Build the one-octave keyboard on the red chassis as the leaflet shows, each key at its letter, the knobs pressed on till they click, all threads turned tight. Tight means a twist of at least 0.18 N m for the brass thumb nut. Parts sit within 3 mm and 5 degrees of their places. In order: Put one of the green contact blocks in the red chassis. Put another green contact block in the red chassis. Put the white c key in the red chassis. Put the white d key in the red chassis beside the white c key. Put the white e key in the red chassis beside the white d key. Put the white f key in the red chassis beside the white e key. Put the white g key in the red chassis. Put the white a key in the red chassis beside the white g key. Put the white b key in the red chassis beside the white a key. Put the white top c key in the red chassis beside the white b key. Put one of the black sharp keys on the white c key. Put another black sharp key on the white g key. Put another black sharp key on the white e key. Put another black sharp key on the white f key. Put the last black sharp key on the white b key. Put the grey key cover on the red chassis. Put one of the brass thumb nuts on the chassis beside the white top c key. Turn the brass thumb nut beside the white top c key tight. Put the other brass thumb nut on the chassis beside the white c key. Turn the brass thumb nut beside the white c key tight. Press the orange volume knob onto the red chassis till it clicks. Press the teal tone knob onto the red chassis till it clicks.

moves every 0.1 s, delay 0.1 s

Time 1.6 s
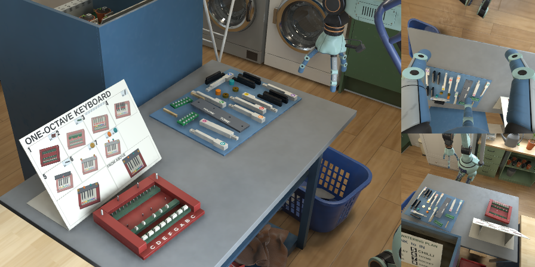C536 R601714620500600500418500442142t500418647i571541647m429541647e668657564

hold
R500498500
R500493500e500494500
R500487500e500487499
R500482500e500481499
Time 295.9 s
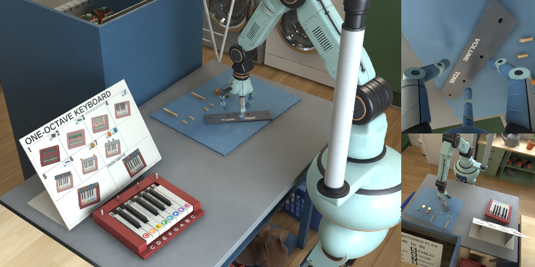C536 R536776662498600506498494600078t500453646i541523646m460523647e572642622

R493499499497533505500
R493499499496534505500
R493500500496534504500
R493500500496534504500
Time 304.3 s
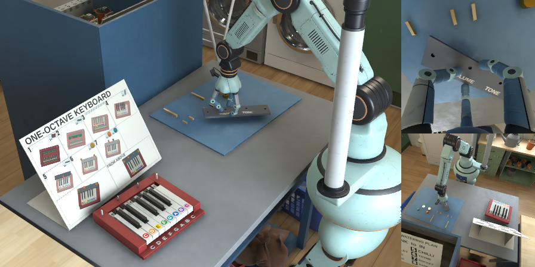C536 R526775662502600501599498513043t500479642i532512645m469511645e567646622

R500499500
hold
hold
B500504500
B500511500
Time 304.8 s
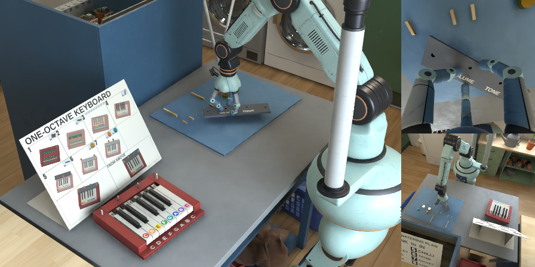C536 R526774662502600501599498513043t500479642i532512645m469511645e567646621

B499519500
B499526500
B498530499
B498532499
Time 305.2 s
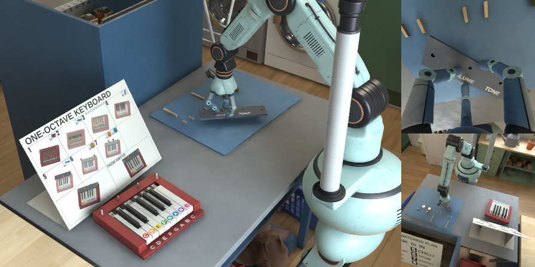C536 R520774655502600501599498513043t500479642i532512645m469511645e560646614

B498531500
B499528500
B499524500
B499518500
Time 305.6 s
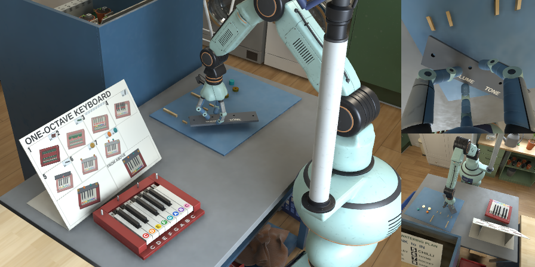C536 R512774645502600501599498513043t500479642i532512645m469511645e552646605

B500510500
hold
hold
hold
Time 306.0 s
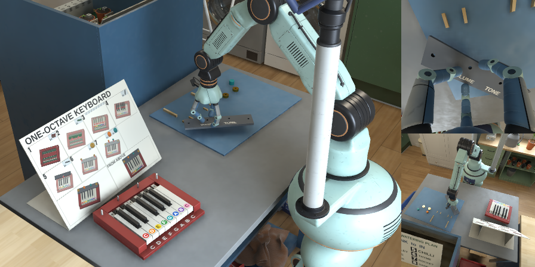C536 R509774643502600501599498513043t500479642i532512645m469511645e550646603

hold
hold
hold
hold
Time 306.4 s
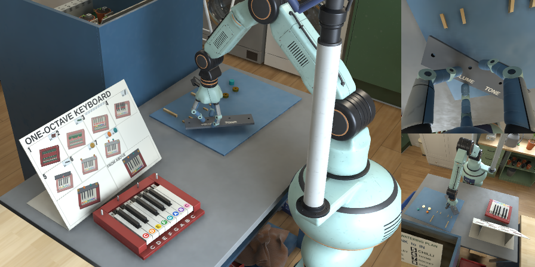C536 R509774643502600501599498513043t500479642i532512645m469511645e550646603

R499497497
R497493492500499500500
R492487480500496500500
R487482468500494500500
